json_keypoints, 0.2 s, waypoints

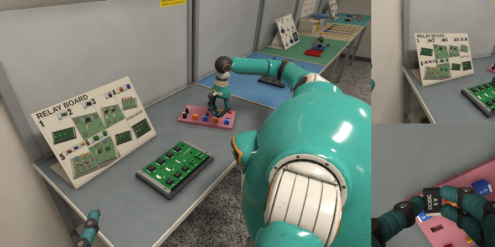R 372 -352 101, 3 -2 -100, 98 -21 3, 15, tips 0 -17 145, 12 15 147, -12 15 147. L 349 479 326, 76 -64 -7, -64 -77 6, 126, tips 0 75 145, 12 -74 147, -12 -74 147. Base. Camera 61 555 664, 40 -74 -55, -88 -47 -1
{"right": {"points": [368.8, -349.4, 221.1, 354.9, -348.7, 100.6, 389.1, -356.1, 101.7], "thumb": [0.0, -16.8, 145.1], "index": [11.5, 15.2, 146.6], "middle": [-11.5, 15.2, 146.6]}, "left": {"points": [257.5, 555.6, 334.5, 302.4, 422.5, 329.9, 395.8, 534.5, 321.8], "thumb": [0.0, 75.1, 145.4], "index": [11.5, -74.1, 146.5], "middle": [-11.5, -74.1, 146.5]}, "base": [0.0, 0.0, 0.000]}

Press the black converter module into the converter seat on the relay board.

{"right": {"points": [372.8, -315.2, 225.8, 367.1, -318.7, 105.6, 386.8, -315.2, 106.2], "thumb": [0.0, -4.5, 140.2], "index": [11.5, 5.3, 143.3], "middle": [-11.5, 5.3, 143.3]}, "left": {"points": [257.4, 555.7, 334.5, 302.2, 422.6, 330.0, 395.7, 534.6, 321.9]}, "base": [-0.2, -0.2, 0.000]}
